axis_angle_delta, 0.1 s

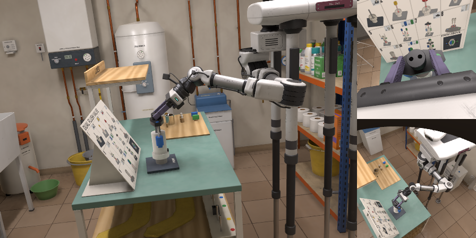R 677 247 224, 79 10 -60, 12 -99 -1, 55. Base. Camera 483 1548 572, 8 -96 -28, -99 -5 -10

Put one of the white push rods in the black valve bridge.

position: -0.8 -0.2 0.8; rotation: 0.78 -0.15 0.61 0.4
base: 0.0 0.0 0.0
